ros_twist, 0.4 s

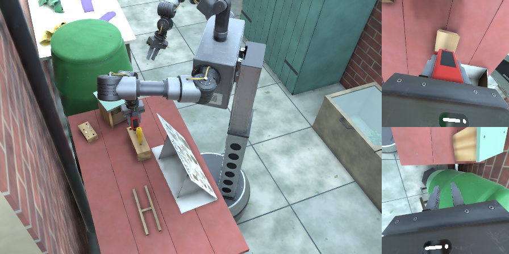R 454 -196 259, 31 37 -88, 56 67 48, 27. L 418 210 158, -1 1 -100, -80 -59 0, 42. Base. Camera -110 1382 1576, 13 -65 -75, -97 -23 4

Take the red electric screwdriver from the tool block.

right_twist: {linear: {x: 0.000, y: 0.000, z: 0.000}, angular: {x: 0.00, y: 0.00, z: 0.00}}
right_gripper: {position: 0.027}
left_twist: {linear: {x: 0.000, y: -0.001, z: 0.123}, angular: {x: 0.00, y: 0.00, z: 0.00}}
left_gripper: {position: 0.032}
cmd_vel: {linear: {x: 0.000, y: 0.000}, angular: {z: 0.000}}
